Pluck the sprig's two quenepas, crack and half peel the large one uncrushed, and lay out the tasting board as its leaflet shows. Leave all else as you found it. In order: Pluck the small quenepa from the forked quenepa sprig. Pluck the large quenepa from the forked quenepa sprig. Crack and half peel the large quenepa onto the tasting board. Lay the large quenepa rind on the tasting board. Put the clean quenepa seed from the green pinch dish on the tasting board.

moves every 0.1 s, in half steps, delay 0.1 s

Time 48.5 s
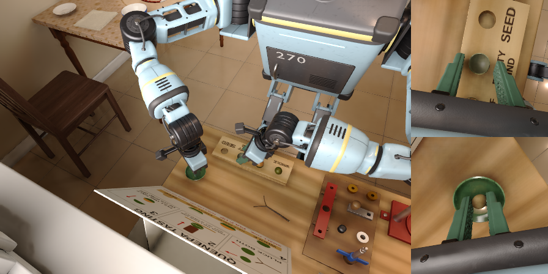C552 R479684356500600500449500586019e448598419 L517678365458588522547500588041e611626321

R500482500e500482503 L524446491496500493500
R503468500 L542442483492500488500
R514462509499500501500 L568442476490500480500
R530464521 L588442468487500474500e535432482
R551470535497498506500 L596442466486500470500e537428485
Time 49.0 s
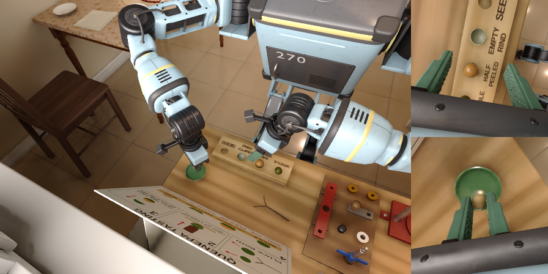C552 R481678358499600500449500586019e448594420 L529663360469594516547500589071e615615318

R569482548495498507500 L599444466484500468500e537434490
R577488554495498507500 L596444466484500468500e536438494
R576490553497498506500 L592448467486500470500e535444497
R559492541498500504500 L572458475490502477500
R540494529500500503500 L549470482492502483500
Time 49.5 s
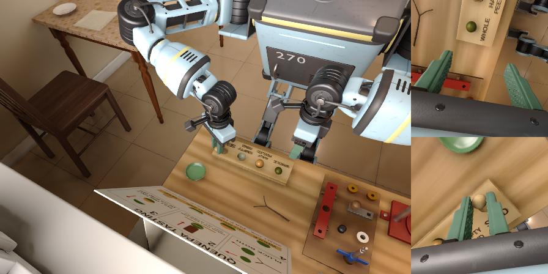C552 R500673370494600496447500585019e449589420 L555647351495600503546500589071e626598315

R519498515 L525486488
hold
hold
hold
R501508499
R501516499
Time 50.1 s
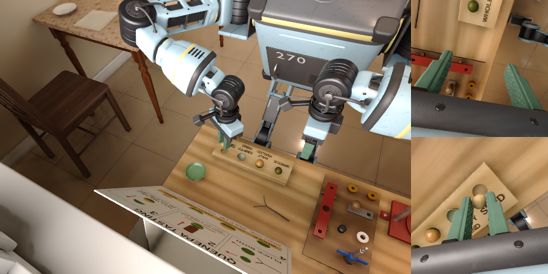C552 R504672373493600496447500585019e450588418 L559645349500600500547499588071e629594315

R501528501 L500500500
R500536503
R500532500e503514492
R500524500e505510493
R500514500e500504497
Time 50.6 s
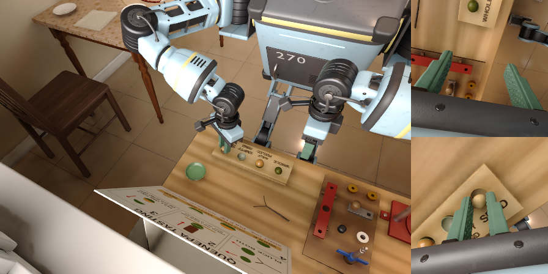C552 R504680373493600496447500585019e451592416 L559645349500600500547499588071e629594315

R500508500500500500510
hold
hold
hold
hold
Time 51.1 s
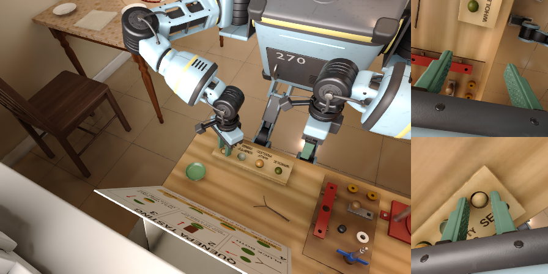C552 R504682373493600496447499585029e451593415 L559645349500600500547500588071e629594315

hold
R500498500
R500490500
R500480500
R500462500
R501446501500500500540
R503432506500500500540
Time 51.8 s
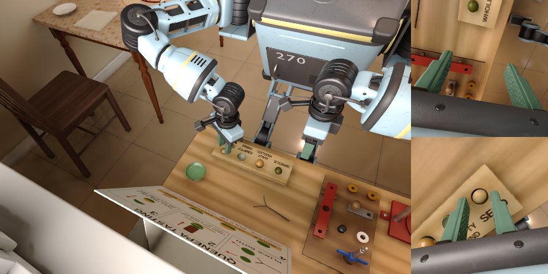C552 R504677373493600496447500585029e450591416 L559645349500600500547499588071e628594315

R505424512500500500540e496454522
R508416514e502446523
R509416516
R506436516
R504454510
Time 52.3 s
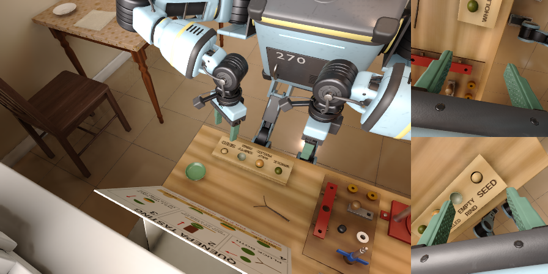C552 R506656376493600496447500585070e450579422 L559645350501600501547499588071e629595315

R501478504
hold
hold
hold
hold
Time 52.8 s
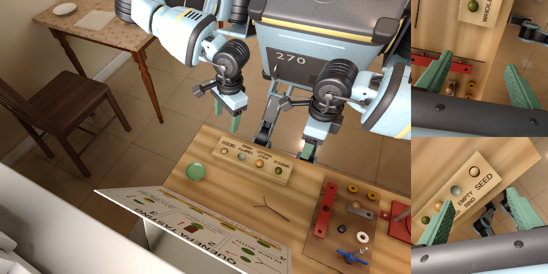C552 R506650377493600496447500585070e450576424 L559645349500600500547499588071e629594315

hold
hold
hold
hold
hold
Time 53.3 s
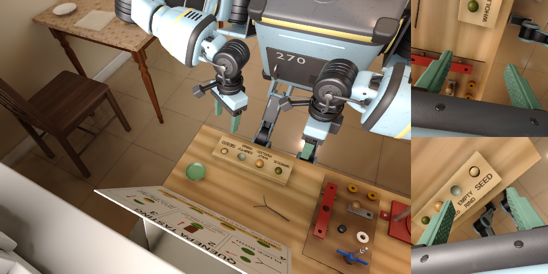C552 R506650377493600496447500585070e450576424 L559645349500600500547499588071e629594315

hold
hold
hold
hold
hold
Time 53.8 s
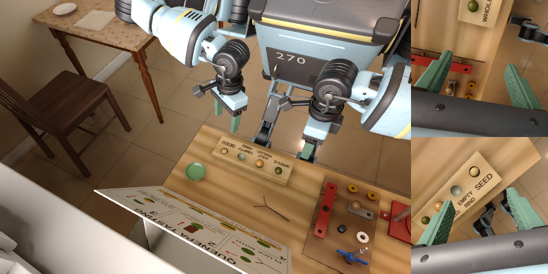C552 R506650377493600496447500585070e450576424 L559645349500600500547499588071e629594315

done
